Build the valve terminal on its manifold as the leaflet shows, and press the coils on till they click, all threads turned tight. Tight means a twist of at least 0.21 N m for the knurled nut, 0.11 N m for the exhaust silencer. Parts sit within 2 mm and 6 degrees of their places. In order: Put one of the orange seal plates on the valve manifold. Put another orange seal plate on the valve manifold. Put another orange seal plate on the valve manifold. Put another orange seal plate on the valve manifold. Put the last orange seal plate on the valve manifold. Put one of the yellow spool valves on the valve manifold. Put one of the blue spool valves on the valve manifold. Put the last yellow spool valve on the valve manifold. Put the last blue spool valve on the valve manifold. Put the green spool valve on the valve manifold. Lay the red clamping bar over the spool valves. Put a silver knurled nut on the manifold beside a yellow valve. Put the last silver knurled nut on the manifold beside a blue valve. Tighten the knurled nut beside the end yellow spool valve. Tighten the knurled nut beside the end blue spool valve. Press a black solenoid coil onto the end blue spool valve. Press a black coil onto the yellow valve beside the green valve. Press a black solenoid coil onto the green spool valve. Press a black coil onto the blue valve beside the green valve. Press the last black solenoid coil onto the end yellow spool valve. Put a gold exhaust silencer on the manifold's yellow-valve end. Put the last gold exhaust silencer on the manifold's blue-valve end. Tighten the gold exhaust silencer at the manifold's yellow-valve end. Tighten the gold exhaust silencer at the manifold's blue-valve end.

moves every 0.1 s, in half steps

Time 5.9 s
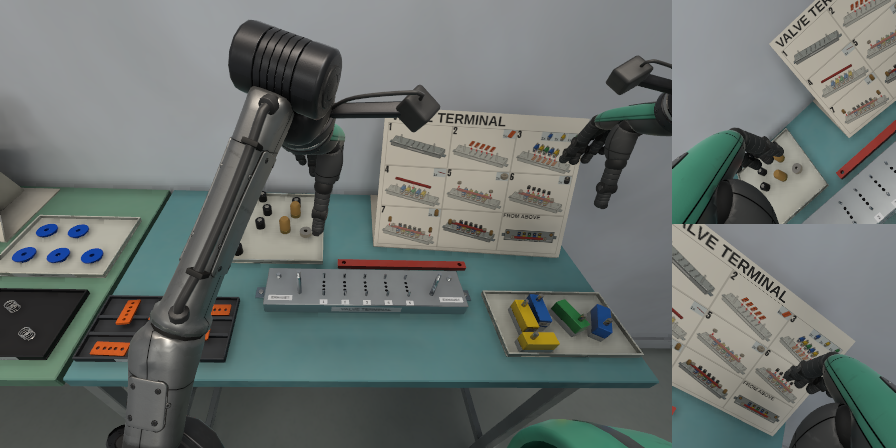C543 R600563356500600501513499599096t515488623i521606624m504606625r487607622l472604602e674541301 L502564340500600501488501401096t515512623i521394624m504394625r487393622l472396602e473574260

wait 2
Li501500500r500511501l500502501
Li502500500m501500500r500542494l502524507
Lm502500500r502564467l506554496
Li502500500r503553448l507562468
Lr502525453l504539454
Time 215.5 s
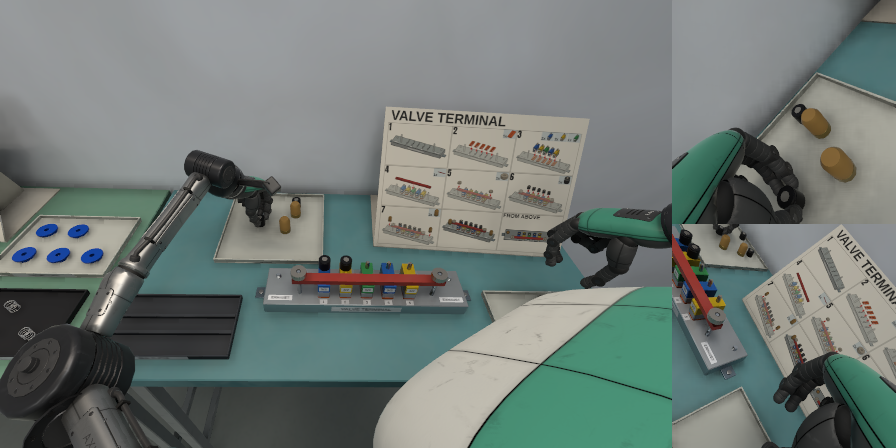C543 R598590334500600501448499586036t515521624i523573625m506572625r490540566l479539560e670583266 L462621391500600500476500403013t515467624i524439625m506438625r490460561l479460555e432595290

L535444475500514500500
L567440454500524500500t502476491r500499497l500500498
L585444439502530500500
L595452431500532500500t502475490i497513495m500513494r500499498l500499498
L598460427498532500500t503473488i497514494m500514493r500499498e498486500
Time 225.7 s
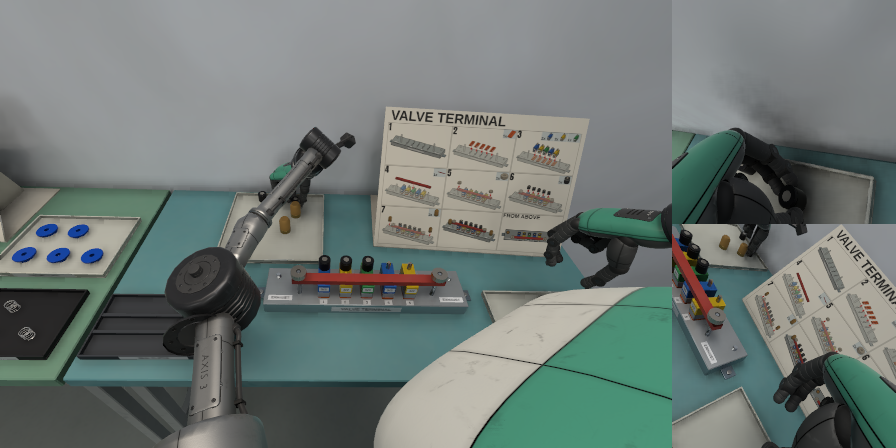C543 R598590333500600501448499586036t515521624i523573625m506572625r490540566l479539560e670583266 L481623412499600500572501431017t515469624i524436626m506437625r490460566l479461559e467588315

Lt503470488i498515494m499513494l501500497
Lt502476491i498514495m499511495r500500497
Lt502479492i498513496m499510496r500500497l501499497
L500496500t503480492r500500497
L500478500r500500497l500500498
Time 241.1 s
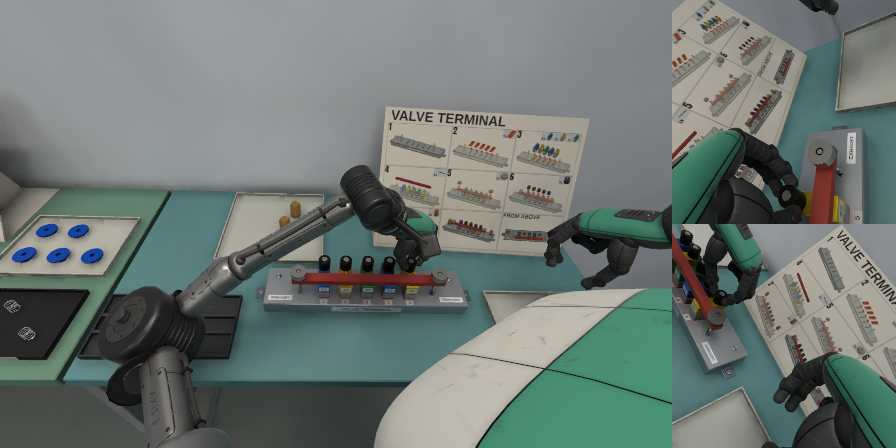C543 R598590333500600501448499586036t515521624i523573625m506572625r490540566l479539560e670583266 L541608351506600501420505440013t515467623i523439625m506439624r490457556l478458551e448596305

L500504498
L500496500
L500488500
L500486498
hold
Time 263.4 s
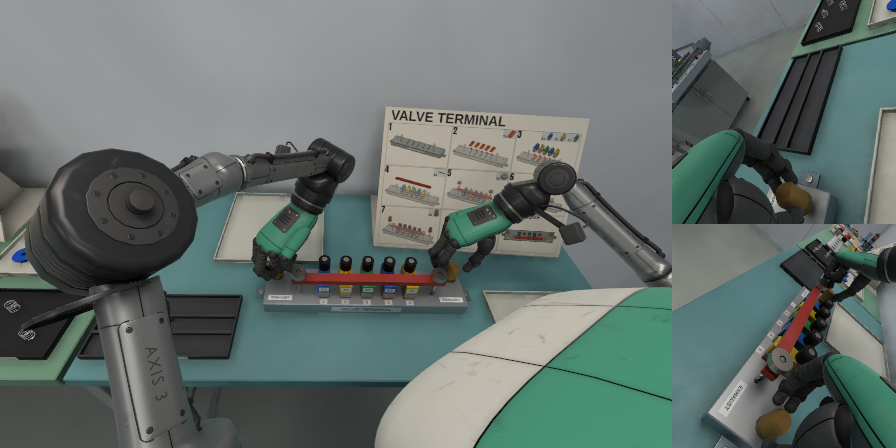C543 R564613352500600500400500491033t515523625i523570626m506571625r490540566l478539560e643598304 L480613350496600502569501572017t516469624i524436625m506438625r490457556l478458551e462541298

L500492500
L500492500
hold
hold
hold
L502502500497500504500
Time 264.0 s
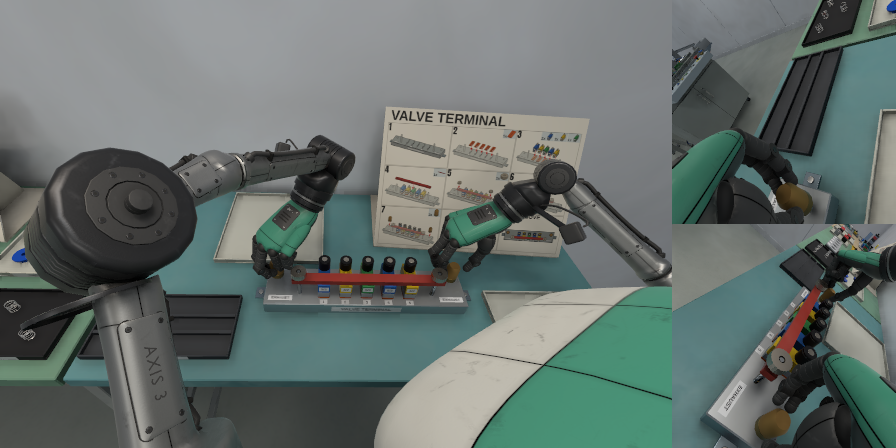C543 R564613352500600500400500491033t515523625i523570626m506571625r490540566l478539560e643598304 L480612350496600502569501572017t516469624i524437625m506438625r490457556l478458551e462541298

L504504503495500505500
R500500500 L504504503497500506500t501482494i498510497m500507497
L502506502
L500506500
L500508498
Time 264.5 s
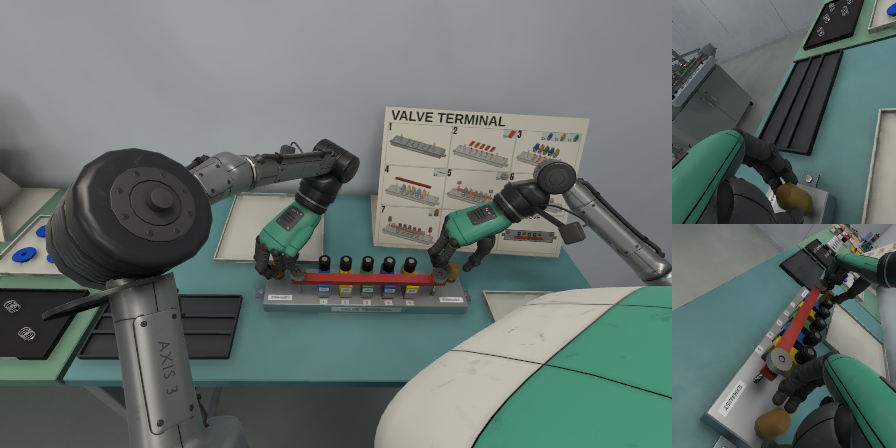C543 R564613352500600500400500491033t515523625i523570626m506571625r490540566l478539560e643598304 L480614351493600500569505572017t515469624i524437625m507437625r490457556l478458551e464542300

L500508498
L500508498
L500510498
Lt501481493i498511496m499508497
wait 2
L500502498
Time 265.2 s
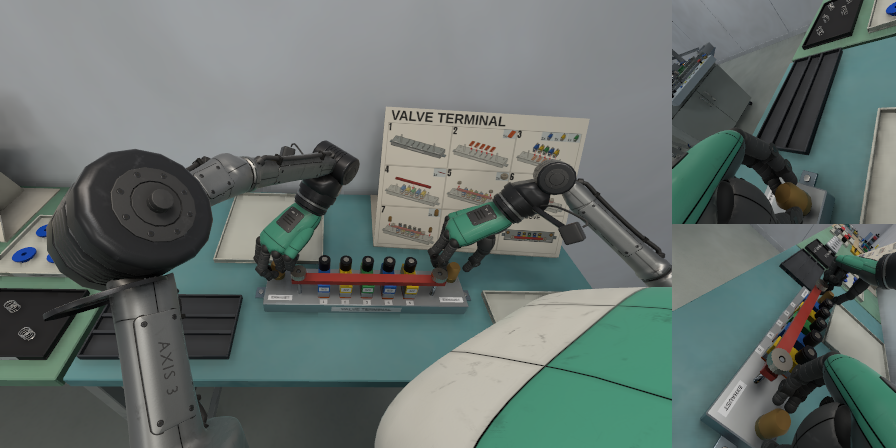C543 R564613352500600500400500491033t515523625i523570626m506571625r490540566l478539560e643598304 L480614351493600500569505572016t515469624i524437625m506438624r490457556l478458551e464543300

L500496498
L500492498
L500488498
hold
hold
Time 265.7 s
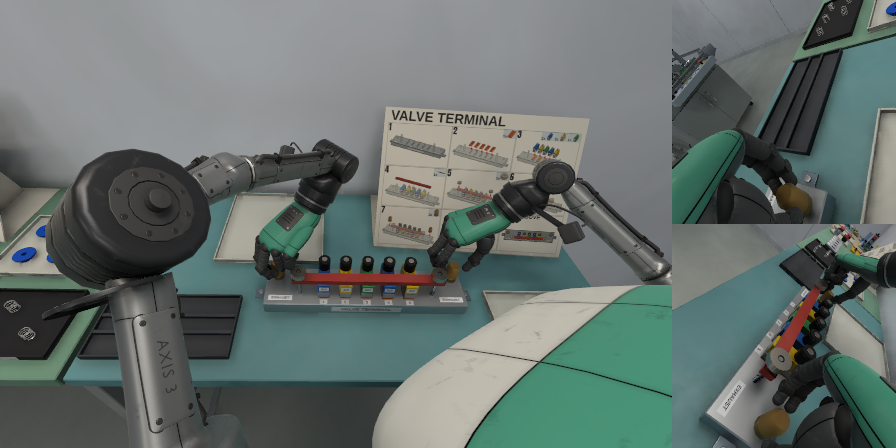C543 R564613352500600500400500491033t515523625i523570626m506571625r490540566l478539560e643598304 L480614351493600500569505572017t515469624i524437625m506438625r490457556l478458551e464542300

L503488494504500503500e510484491
L503492494508500503500e516476487
L501498496e514482490
L500504498502500502500t503480494i498511497
L500508500
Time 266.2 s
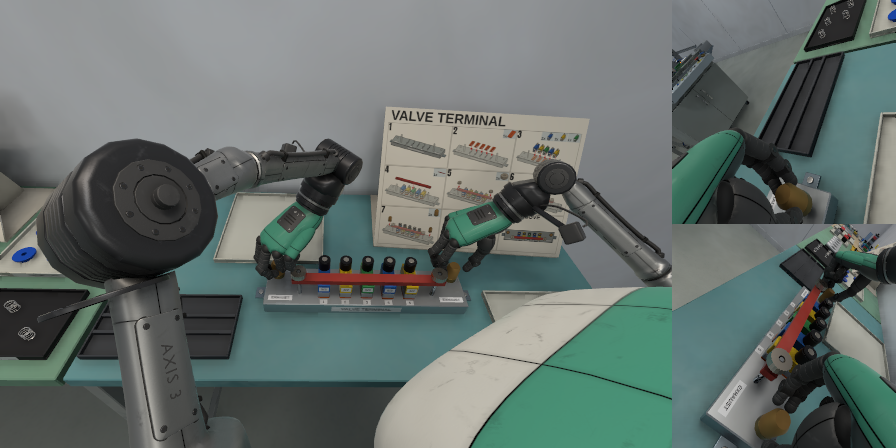C543 R564613352500600500400500491033t515523625i523570626m506571625r490540566l478539560e643598304 L481613350491600503569504572016t515469624i524437625m506438625r490457556l478458551e466539298

L500508500
L500508500
L500508498
L498506498t501482494
Lt500483494i498511497m501506498e504496499
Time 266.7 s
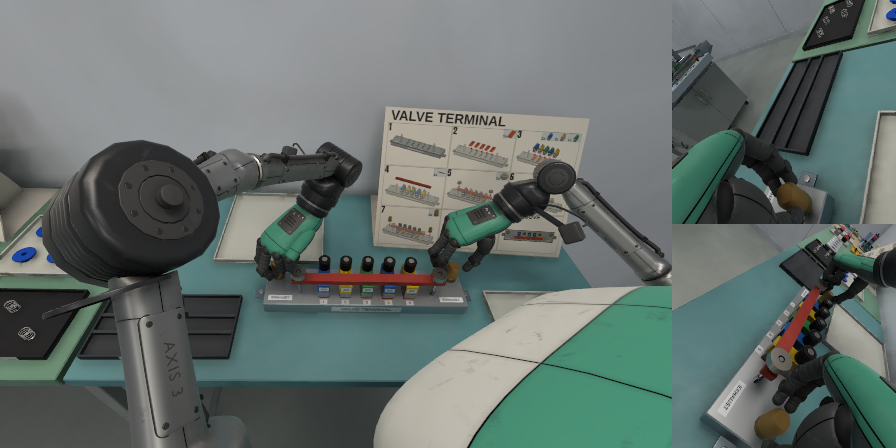C543 R564613352500600500400500491033t515523625i523570626m506571625r490540566l478539560e643598304 L480614351491600503569504572016t516469624i524437625m506439624r490457556l478458551e467539298

Li498510497m501505498
hold
hold
L500496498t500481494
L500488498
L501484496t500480493i498511496m500506498
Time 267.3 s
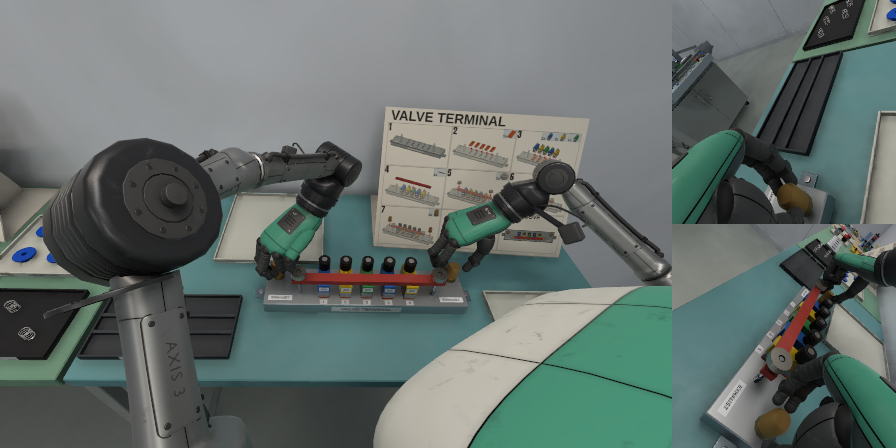C543 R564613352500600500400500491033t515523625i523570626m506571625r490540566l478539560e643598304 L480614351491600503569504572017t516470624i523437625m507438624r490457556l478458551e467539298

L501480496
L501480496
Lt501482495i499510497m500505498
hold
hold
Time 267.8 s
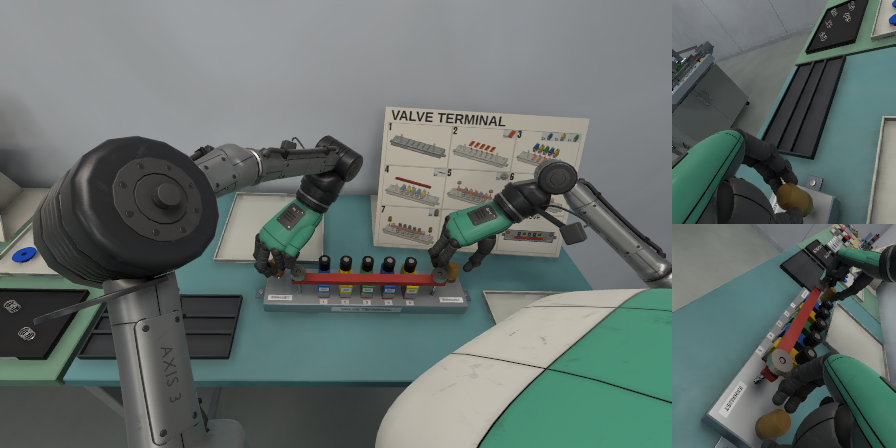C543 R564613351500600500400500491033t515523625i523570626m506571625r490540566l478539560e643598304 L480611350491600503569504572017t515469624i524437625m507438625r490457556l478458551e467538297

hold
Lt502485495i498509497
L500500500t501487496m499505498
L498506502502500498500t501488496i498508497
L495510503m500504498
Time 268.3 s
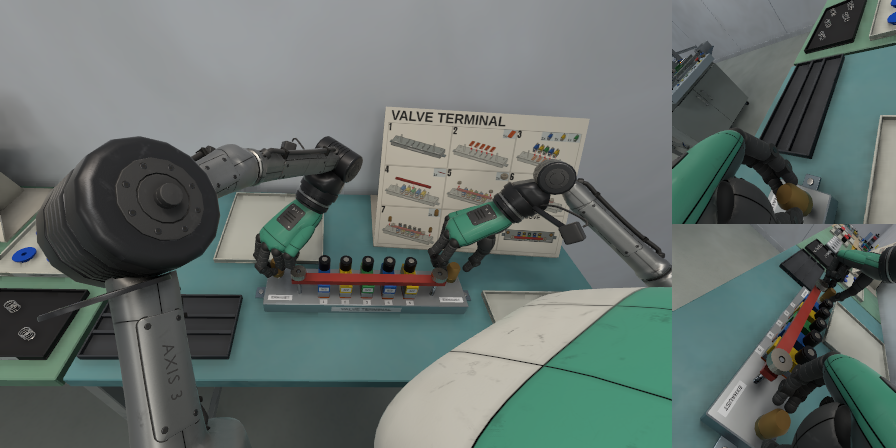C543 R564613352500600500400500491033t515523625i523570626m506571625r490540566l478539560e643598304 L480612350491600504569503572017t515469624i524437625m506438625r490457556l478458551e467538298

L498512502t502486496m500505498
L500510500t502483495i498509498m500506498
L502510498t503480494i498511497m500507498
L500514500t503480493m500507497
L500518500i498512496
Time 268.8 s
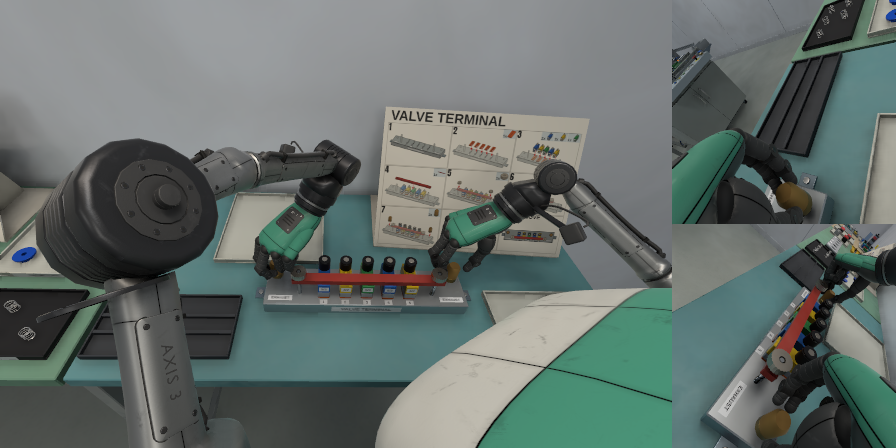C543 R564613352500600500400500491033t515523625i523570626m506571625r490540566l478539560e643598304 L480613351491600504569503572016t515468624i524436625m506438625r490457556l478458551e467539298

L500518500t502482494
hold
Lt502481493i499511497m499509497
hold
hold
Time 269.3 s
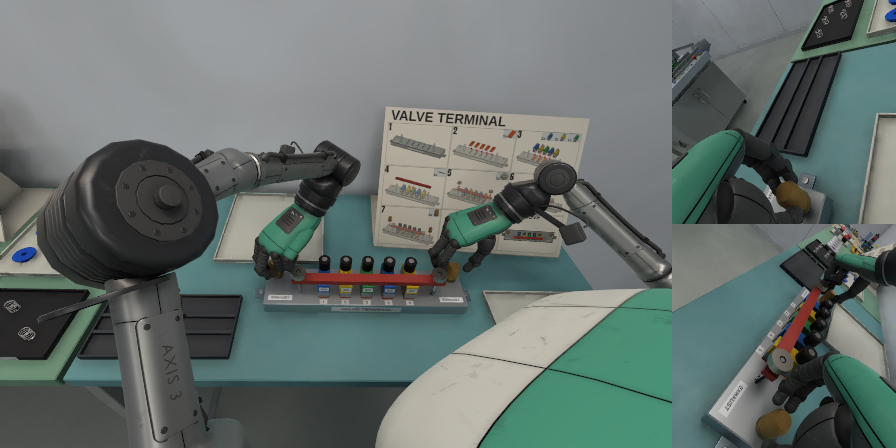C543 R564613352500600500400500491033t515523625i523570626m506571625r490540566l478539560e643598304 L480614351491600505569503572016t516468623i525436625m506438624r490457556l478458551e466539298

L500506498
L500498498
L500492498
L500488498
L502488498
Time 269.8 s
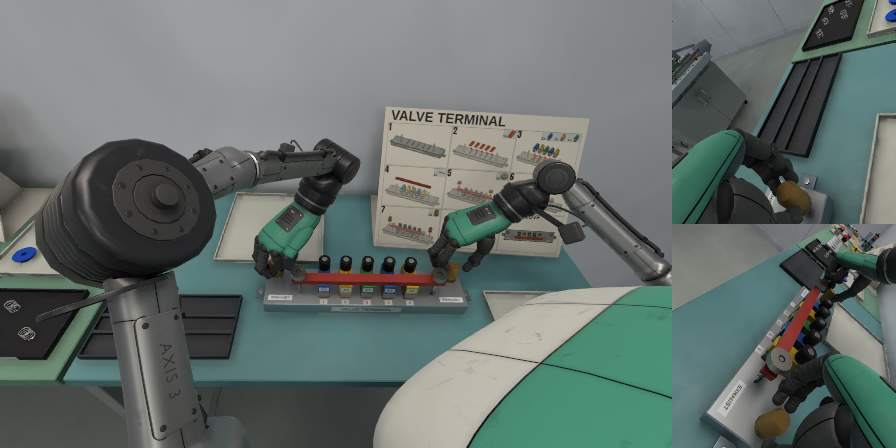C543 R564613352500600500400500491033t515523625i523570626m506571625r490540566l478539560e643598304 L480613351492600504569503572016t516468623i525436626m505438625r490457556l478458551e466539298

hold
L500498500
hold
hold
hold
L502500498
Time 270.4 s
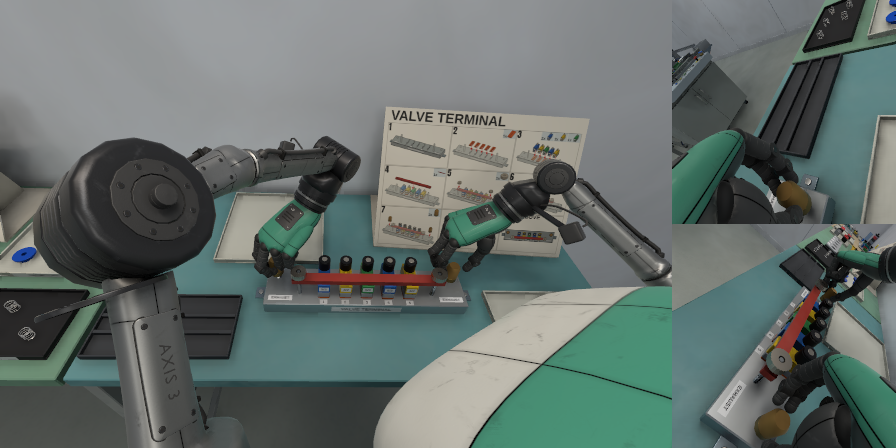C543 R564613352500600500400500491033t515523625i523570626m506571625r490540566l478539560e643598304 L480612351492600504569503572016t516468623i525436626m505438625r490457556l478458551e466538298

L506504499t501482494i497512496
L504506501
L502506500
L500506500
L500508498
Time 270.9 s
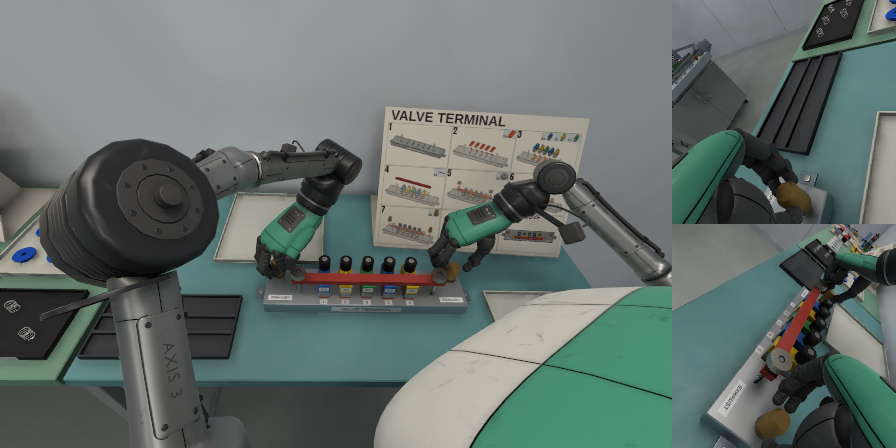C543 R564613352500600500400500491033t515523625i523570626m506571625r490540566l478539560e643598304 L481613351492600504569503572016t515468623i524436625m505438625r490457556l478458551e467539298

L500508498
L500510500
hold
hold
hold
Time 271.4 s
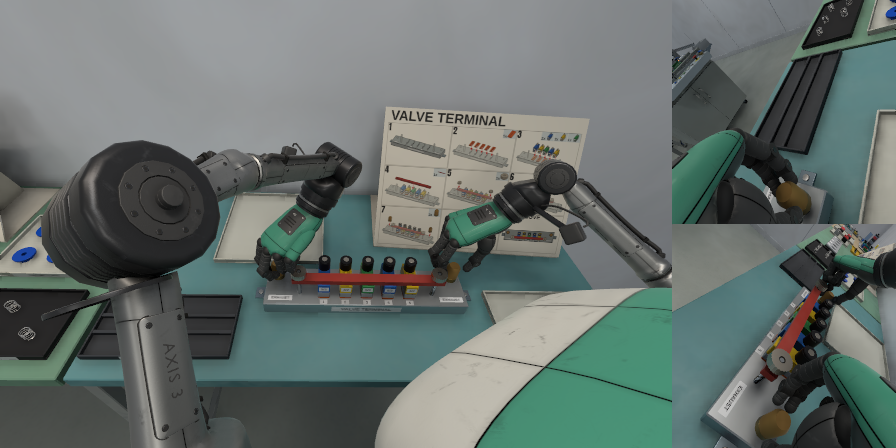C543 R564613352500600500400500491033t515523625i523570626m506571625r490540566l478539560e643598304 L481614351491600504569503572016t515468624i524436625m505438625r490457556l478458551e467539299

Rt500504500i500496500m500497500 L498500502496502489500
Rt500506500i500494500m500495500 L496496501491504482500
Rt500506500i500494500m500495500 L496496501492504485500t502483495i498511497
R500498500500504498500t500506500i500494500m500495500 L498496500497506493500
R500500498500526498500t500502499i500498499m500499499l500500499 L500496500500526498500t502483495i498510497m501507497e485502493
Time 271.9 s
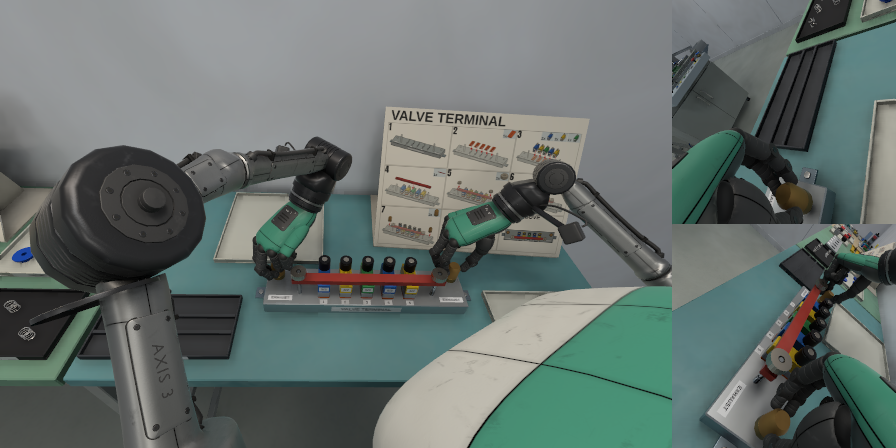C543 R564613352500600500400500492022t515529625i524565626m506566626r490540566l478539560e643598304 L480614351500600499572500570016t515469624i524436625m505439625r490457556l478458551e464541298

R500500498500554498500t500507498i500496499m500497499r500500498 L500498500502554500500t501484495i498509497
R500500498500586498500t501512496i499494498m500495498r500500497l501500497 L500498500500586498500t501486496m501506497e453502476
R500500498502610498500i499493498 L500498500500610498500t501487496i498508498m500505497e428516470
R500500498502620500500t502513496i498492497m500493497r500500497l501501497 L500500500500620498500e407536464
R500500500500622500500t502514496i498491497m499492497r500500497 L502500500500622498500i499508498e400554457
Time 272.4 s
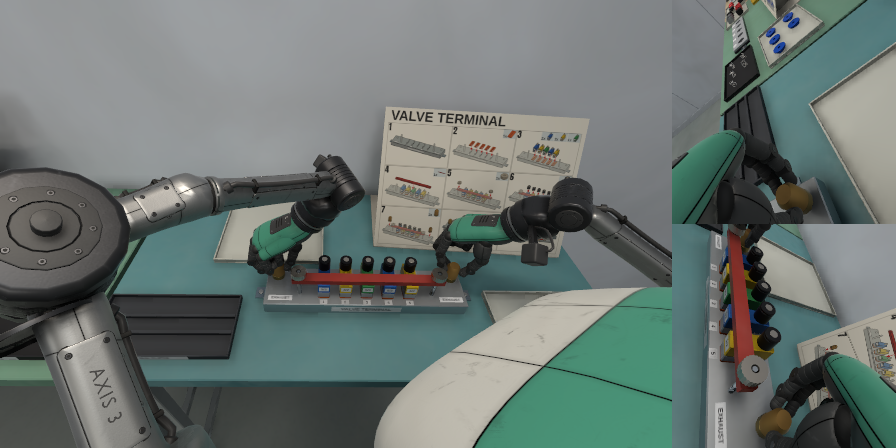C543 R564613351501600500423501564018t515531624i524564625m507565625r490540563l479540557e651594297 L480614350500600500600500499017t515469624i523436625m506438625r490457556l478458551e449544292

R500500500500622500500t503516495i498490497l500500498 L502500500500620498500e395570448
R500500500500622498500r500500497l500500498 L502500500500622498500e397582436
R500500500500624498500l500500498 L502498500500622498500
R498500500500624498500r500500497l500501498e421452562 L502498500500620498500t503486496m500507497
R498500500501620496500e418414553 L504498501500618498500
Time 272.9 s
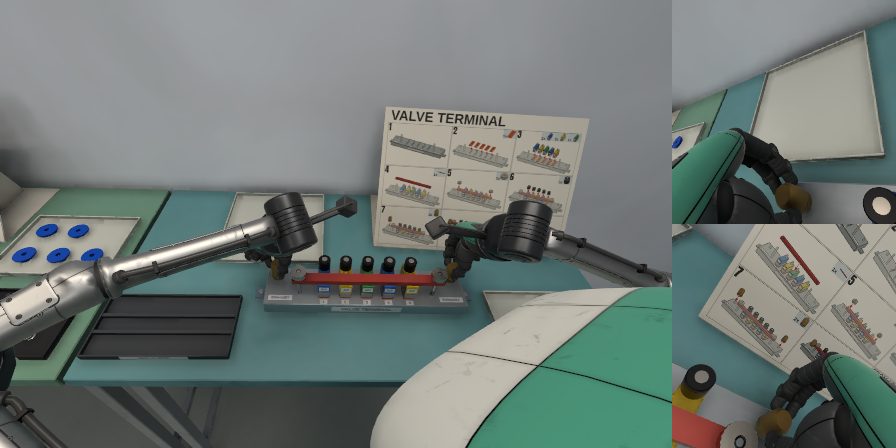C543 R563613351499600500521501598017t515531624i523563625m506564625r490540559l479540554e639588308 L480614350500600499546499411017t514469624i524436625m506438625r490457556l478458551e425563275

R498498500499616496500r500501498l500501498e418384539 L504498501500618498500
R500498500498614498500e415374522 L504498499501614496500
R500498500498610498500e413384510 L504498499501610496500
R500496498498606498500r499501499l500501499e415402500 L506498499499606496500e492518485
R500496498498604500500e417426496 L506498499498604498500t504487496i498506498
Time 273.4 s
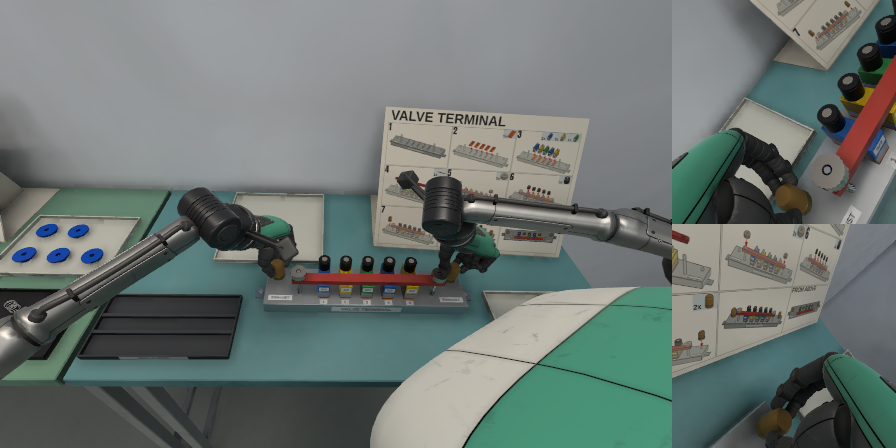C543 R563614352500600501594500535017t515532624i523564625m506564625r490541557l478542552e619560313 L479614351500600500451500413017t514469624i524437625m505438624r490457556l478458551e418574262

R500496498498598500500e428446494 L506498499498598498500
R500496498498586500500r500501499e438462494 L506496499498586498500m501505498e509498542
R500496498498566500500e453470492 L506496499499566496500t503484495m501504498
R498496498500536500500 L507496497499538496500t502483495
Rt502515495r500501500 Lt502482494
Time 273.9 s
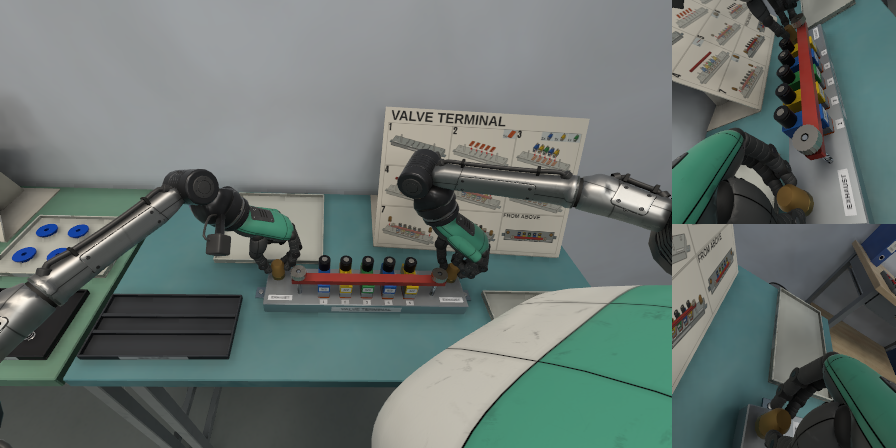C543 R563614352501600500596499471017t515532624i524564625m506564625r490542556l478542551e605551311 L479614351500600501409500460017t516471625i523437625m506440624r490457556l478458551e420574270

L505496495498502500500
Lt501482494m500504498
Rt501510497i499493498m500495498 Lt500489497i500504499m500503499
Rt500502500i500498500m500499500 L507498497t500498500i500501500m500501500
Rt500499500i500501500m500501500 Lt500501500i500499500m500499500
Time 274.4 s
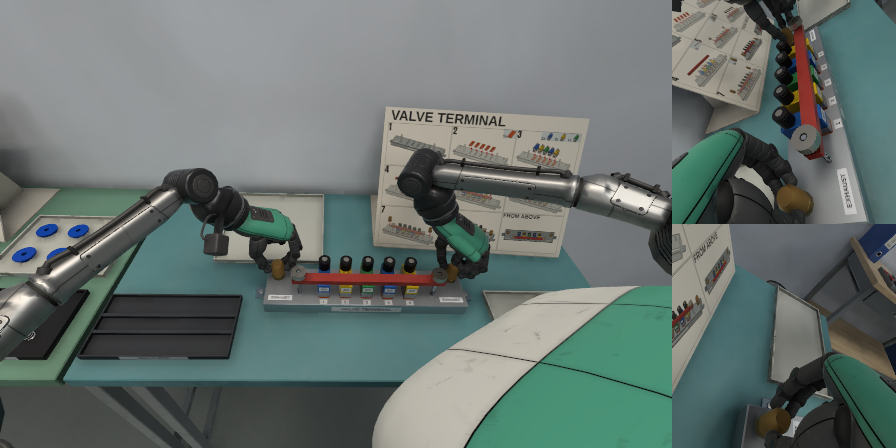C543 R563614352501600500595499469018t516531624i524564626m506565625r490543556l478542551e605551311 L479614351500600501408501462018t516471625i523437625m506439624r490457556l478458551e420574270

Rt500499500i500501500m500501500 Lt500501500
R500498498t500498500i499502500m500502500 Lt501501500i500497500m500498500
Rt500498500i499502500m500503500 Lt501501500i500497500m500497500
Rt500495500i500505500m500505500r500499502l500499501 Lt501504499i500494500m500493500r500501502l500501501
Rt500495500l501497503 Lt500504499m500493500r500502506l501503503
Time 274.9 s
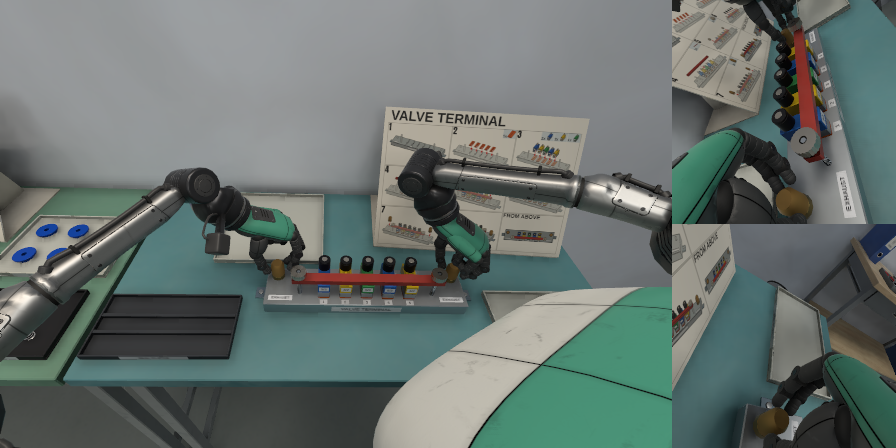C543 R563613352500600500595500470027t515527624i524569626m506569625r490542557l478542552e605551311 L480614351501600500408501462028t516476625i523432625m506434624r490458556l478459551e420574270

Rt500495500r500498506l500499503 L500498498m500494501r500501504l500501504
Ri500500499m501501500r500499504l501498505 Lt499501500r500502504l501501503
R500498500500486500500e497484491 L500498498500492500500i501499501r500501505l501500506
R500498500500448502500r500500502l501499504e506464479 L498498500500468500500t499499500
R500494500500412502500r500500502l500500502 L496498499500440502500r500500504
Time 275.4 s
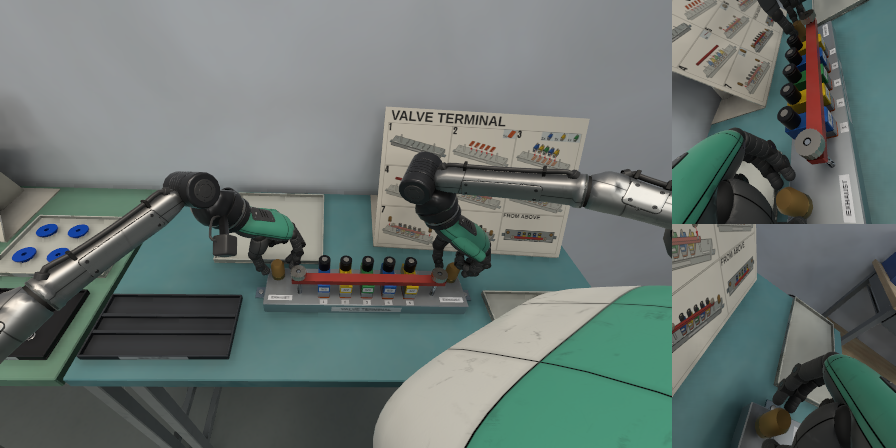C543 R563613352500600500600500494032t515523624i524570625m507571625r490541562l479539558e606547310 L480614351500600500414500448033t515478624i524429626m506429625r490460565l479461559e420574268

R503494496502398500500r500500502l500500502e549468472 L498496498500418502500t500499500
R502494498502396500500r500500502 L502494498500404502500
R502496498500396500500r500500502 L504494499502398502500
R502496498500396502500 L502496498502394502500
R502496498502392502500r500499501 L502496500502390502500e513468529
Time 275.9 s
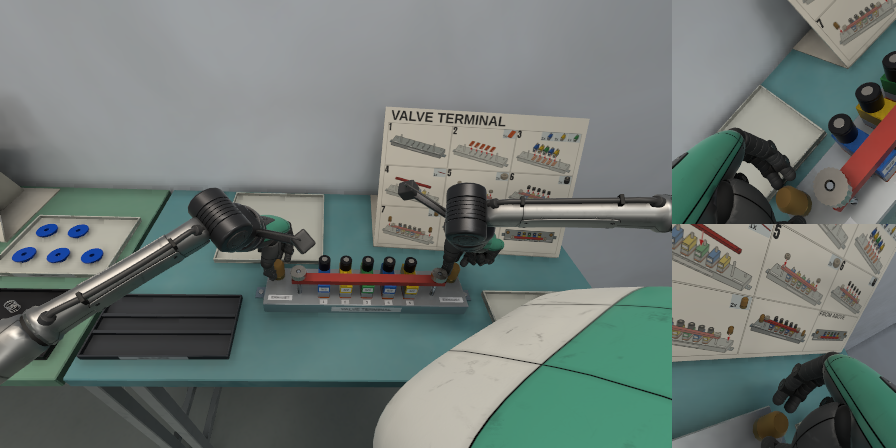C543 R563612352500600499564501577031t516525624i524570625m507571625r490541565l479539559e622543303 L480613351501600500485500401033t515477624i524429626m506429625r490460566l479461559e418575263

R500498498502386502500t498498501 L500498500500386502500
R502500498502384502500e607540457 L500498500500382502500e542436574
R504500501500380502500 L502498502499378504500
R504500501500382502500 L500498502499382504500
R504502503501392504500e567558467 L502502500499390504500e571454583
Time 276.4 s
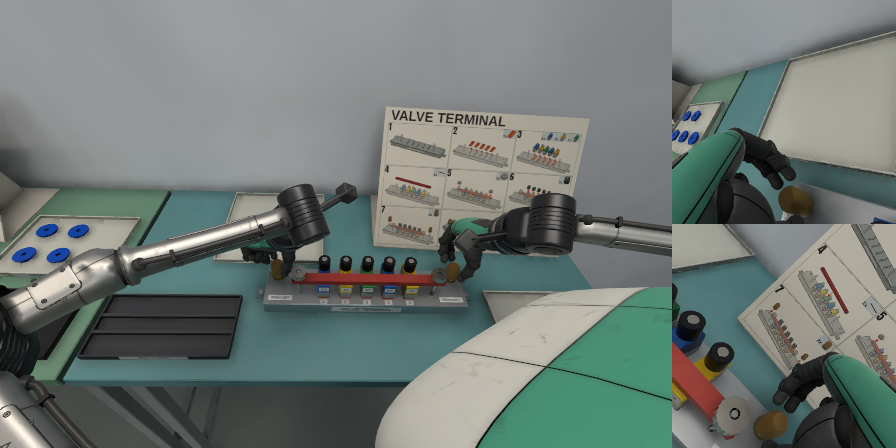C543 R563612351501600499474501597033t515523625i524570625m507571625r490540566l479539559e648554293 L480613351502600500571499430031t514476624i524429626m506429625r490460566l479461559e429561281

R502502502501400504500 L502504500497398504500
R502502502499404504500 L502504498497402504500t502503501e572464563
R502502502500404502500e514562515 L502504498497404504500t500501500e573454547
R502502502500404502500t500506500i500497501m500495500e499572530 L500500500498410502500t500496500i500506500m500504500e567462538
R504506503498398502500t500507500i500491501 L500502500498420502500t500494500i500507500m500505500e554480531
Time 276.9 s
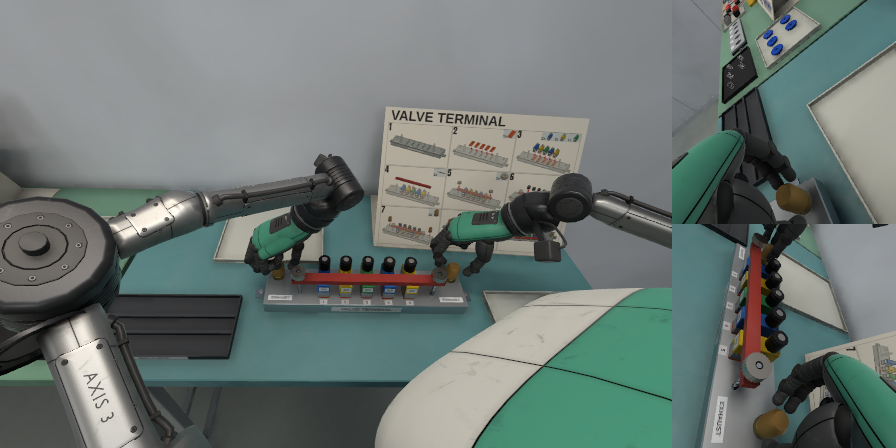C543 R564613352502600501409501542031t515524625i524570625m507570625r490540566l479539559e654569293 L480614351501600501600499509032t515477624i524430626m506430625r490460566l479461559e446551295

R500502502497408504500t500507499i500496500m500495500 L500502500498438502500t500495500i500507500m500505500e541484521
R498500500497446504500t500505500i500494500m500495500 L500500500500466502500t500496500i500505499m500505500
R500498498498492502500t500504499i499496499m500498500 L500498500500500500500t500496500i500502499m500504500
R500500498498532500500t501511497i499493498m499496498r500501498l500500498 L500498498500534498500t500496499i499504499m500502499
R500500498500562500500t501516495i499491497m499495497r500500497l501500497 L500498498500562498500t501490497i499507498m500504498r500500498l500500498e474492475
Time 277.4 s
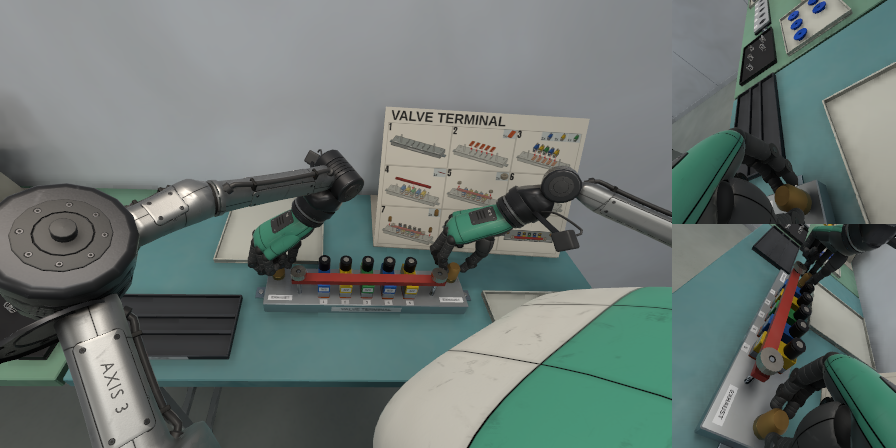C543 R564613352500600500401500511019t514530625i524564626m506564625r490540565l479539559e651573297 L480614351500600500596500527020t516471625i524436625m506435626r490460566l479461559e450549297

R500500498500582500500t502512496i499493498m500496498e527466462 L500500498500582500500t501484494i498511497m500507496r500500497
R500498498500592498500t503512497i499492498r500500497l501501497 L500500498500592500500t501483494m500508497l500500497e447508456
R498500498500596498500t503514496i498490498m500495499r500500497 L500500498500596498500t501483494i498512496m500509496r500500497
R496500499500598500500t504516495i498488497m500494498l500500498 L500500498500598498500r500500497l501499498e426540445
R498500498500602500500t504517495i498489497r500500497l500500498 L500498498500600498500m499508497l501499498e421560440
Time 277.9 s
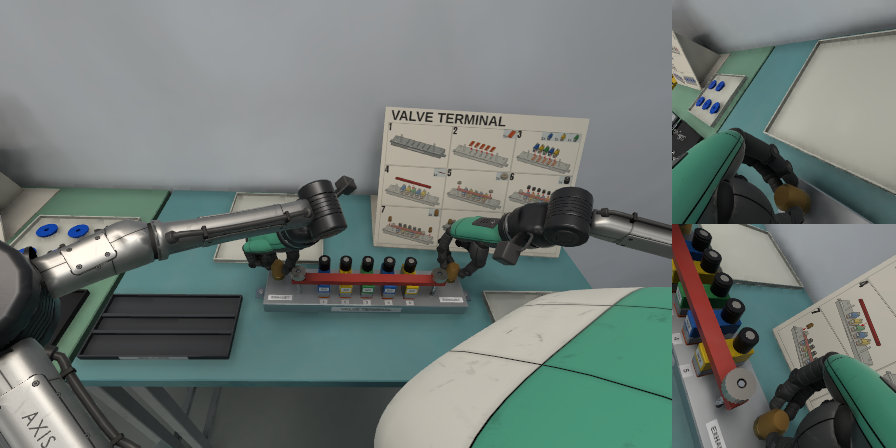C543 R564613352500600500446500584017t513531624i524563626m506562624r490540560l479540554e654564291 L480614351500600500581500442017t516469624i524438625m506436625r490460561l479460556e436553285

R498500498498608498500t504516495i498491497m500496498l500500498 L500500498500606498500i498511497r500500497l501499498
R496500499498614498500t504513496i498493497m500498499r500501497l500501498e430446543 L500500498500614498500e427584419
R496500499500620498500t504511497i498493498l500501498 L500498498500618498500r500499497l500500498
R496500499501620496500t505512497i499493498e396450551 L498500500500618498500
R496498499499614496500t505515496i499492498m500497499r499501499l500501499e389454544 L500500500501614496500t501484495l500500498
